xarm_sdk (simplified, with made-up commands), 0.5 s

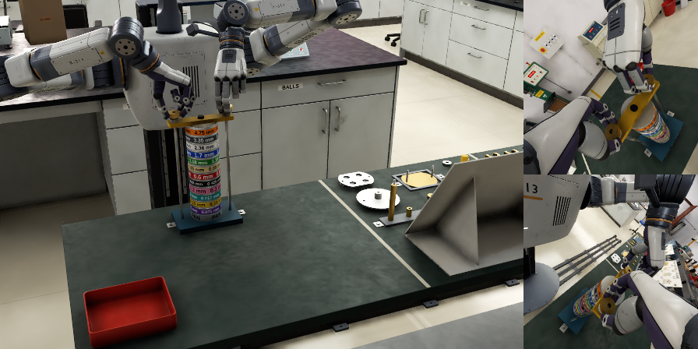R 411 -68 314, 0 -1 -100, -24 97 -1, 23, tips 14 27 124, 25 65 126, 6 66 125, -10 40 61, -21 40 55. L 407 63 313, -1 1 -100, -92 38 1, 23, tips 16 -28 124, 24 -65 125, 6 -67 125, -10 -40 62, -21 -40 55. Base. Camera 1772 -300 800, -85 29 -43, 32 95 -1
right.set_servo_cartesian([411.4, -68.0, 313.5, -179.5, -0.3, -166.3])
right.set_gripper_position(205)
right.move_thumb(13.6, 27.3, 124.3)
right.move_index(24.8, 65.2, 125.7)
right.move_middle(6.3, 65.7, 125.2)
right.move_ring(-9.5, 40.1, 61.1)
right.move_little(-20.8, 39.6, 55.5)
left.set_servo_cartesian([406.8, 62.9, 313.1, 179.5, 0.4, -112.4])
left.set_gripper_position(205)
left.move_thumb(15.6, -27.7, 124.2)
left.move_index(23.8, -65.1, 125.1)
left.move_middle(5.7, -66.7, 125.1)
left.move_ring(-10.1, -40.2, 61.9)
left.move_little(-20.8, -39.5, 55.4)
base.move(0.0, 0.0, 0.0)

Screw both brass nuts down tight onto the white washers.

right.set_servo_cartesian([411.2, -67.5, 313.9, -179.9, -0.2, -223.1])
right.set_gripper_position(73)
right.move_thumb(16.9, 40.5, 120.8)
right.move_index(23.0, 57.0, 123.5)
right.move_middle(5.6, 60.1, 123.4)
right.move_ring(-9.5, 40.6, 57.7)
right.move_little(-20.8, 39.8, 53.1)
left.set_servo_cartesian([407.7, 62.0, 312.8, 179.7, 0.2, -168.9])
left.set_gripper_position(77)
left.move_thumb(15.8, -40.3, 120.8)
left.move_index(22.9, -58.7, 123.3)
left.move_middle(6.0, -60.4, 123.1)
left.move_ring(-10.1, -40.6, 58.5)
left.move_little(-21.3, -40.5, 52.5)
